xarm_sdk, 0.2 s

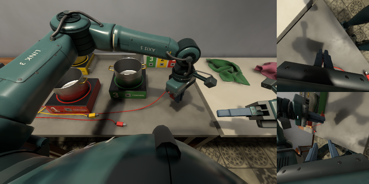R 330 -221 138, 4 86 -51, 47 -46 -75, 34. L 404 -99 91, 0 -18 -98, -75 65 -12, 7. Base. Head 11 49. Camera 106 16 443, 65 13 -75, 20 -98 0
right.set_servo_cartesian([329.8, -221.0, 137.6, -123.9, -24.8, 13.1])
right.set_gripper_position(262)
left.set_servo_cartesian([403.9, -98.8, 91.5, -173.3, -7.7, -132.1])
left.set_gripper_position(53)
base.move(0.0, 0.0, 0.0)
head.move(11.4, 48.8)

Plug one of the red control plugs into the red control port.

right.set_servo_cartesian([329.8, -221.2, 137.6, -123.9, -24.8, 13.1])
left.set_servo_cartesian([425.7, -102.6, 97.7, -174.3, -14.1, -110.9])
left.set_gripper_position(1)
base.move(0.0, 0.2, 0.0)
